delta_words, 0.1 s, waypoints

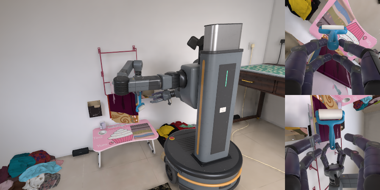R 66 492 1369, -90 27 34, -37 -4 -93, 62, tips 22 -41 176, 22 40 176, -22 40 176, -22 -40 176. L -66 458 1429, -7 100 4, -52 0 -85, 24, tips 22 22 176, 22 -21 176, -22 -10 172, -22 9 173. Camera 1102, -2 32 95, 100 5 0

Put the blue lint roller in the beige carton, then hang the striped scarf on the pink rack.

R left 15 down 5 away 5 tipaway 0 close 13t500505500i500494500m500493500r500506500 L right 1 down 1 tipaway 0 close 16t500491497i500513495r500500500
